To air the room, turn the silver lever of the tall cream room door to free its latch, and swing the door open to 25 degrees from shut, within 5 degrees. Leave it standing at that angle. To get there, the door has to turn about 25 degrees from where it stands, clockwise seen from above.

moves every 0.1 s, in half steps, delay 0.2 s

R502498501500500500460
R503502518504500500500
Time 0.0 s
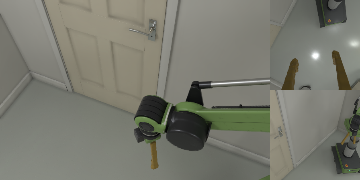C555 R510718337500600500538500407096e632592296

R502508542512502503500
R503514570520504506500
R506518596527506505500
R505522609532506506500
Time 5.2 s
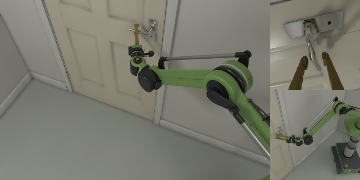C555 R499746525497500600500600500032e577667377

hold
hold
hold
R503512499496500488500
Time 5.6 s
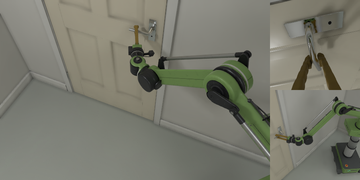C555 R499746525497501600500600499014e577667377

R504522500490500475500
R506530499487500468500
R507532500487500468500
R510532499486500470500
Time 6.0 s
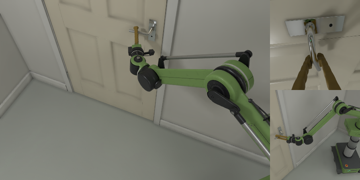C555 R499749525497508600517598493013e578666376

R511532497486500470500
R514530497486500470500
R517530496488500471500
R517530496488500471500
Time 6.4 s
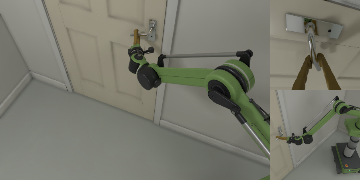C555 R500754525501519598542589482013e578665376

R518528495488502474500
R510520488493502484500
R499510478499504497500
R487506464502508504500
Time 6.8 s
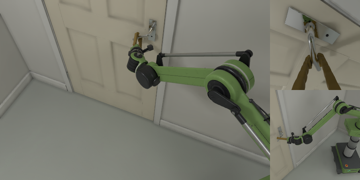C555 R502758523506527596559576474013e577665376

R479506451503510507500
R468506438503512507500
R460504428503514507500
R451498427509514515500
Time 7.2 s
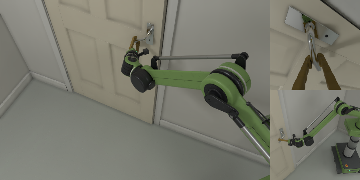C555 R496758512515528595557576469013e572665371

R445490430516514524500
R442486435520516529500
R440486437521516530500
R438484437523514531500
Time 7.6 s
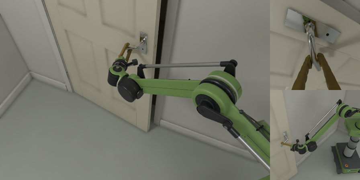C555 R486756499521523595544584470013e564667364

R437484439524514529500
R436484441524514529500
R435484442525514528500
R436484448525514528500
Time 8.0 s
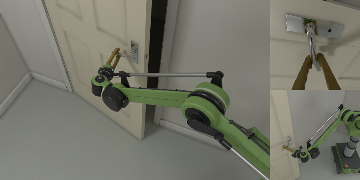C555 R471751484530513594522595480013e556674357

R440484453526512526500
R448484463526510526500
R459484472527508524500
R470492484520504517500
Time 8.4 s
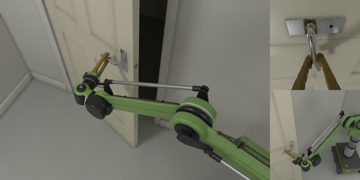C555 R460747475537505593508599491012e548686351

R479500492511502509500
R489500498
hold
hold
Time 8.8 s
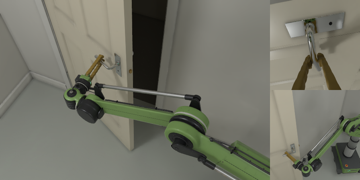C555 R456746471540501592502600498013e545692349

R500500507506498506519
hold
hold
hold
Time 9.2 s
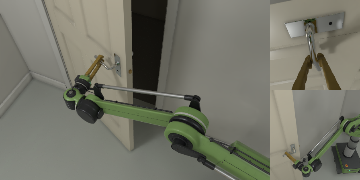C555 R456746471540501592502600498015e545692350

hold
hold
R501500498500500500524
R495498482
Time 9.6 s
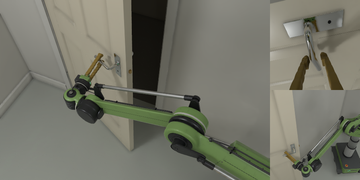C555 R456746472539500592500600500034e545693350

R486498463
R478498437
R476498421
R481498413
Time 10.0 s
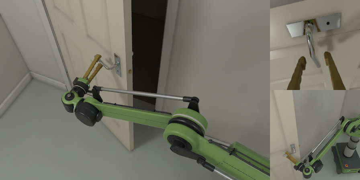C555 R453746464539500592500600500056e544691346

R489498415
R497498430
R501498449
R502500475
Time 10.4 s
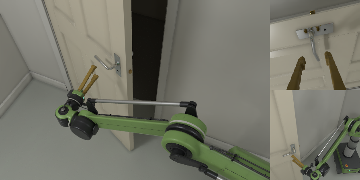C555 R450746446539500592500600500056e541685338

hold
R502498501
hold
hold
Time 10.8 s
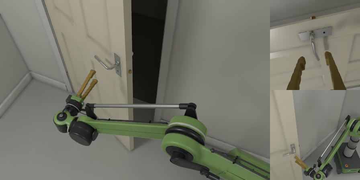C555 R450746444539500592500600500056e541683337

hold
hold
hold
hold
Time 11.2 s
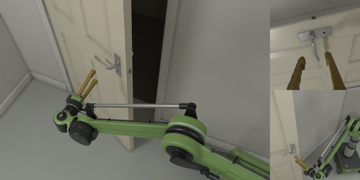C555 R450746444540500592500600500056e541683337

hold
hold
hold
hold
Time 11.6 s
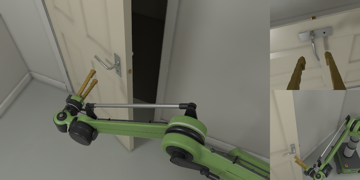C555 R450746444540500592500600500056e541683337

done
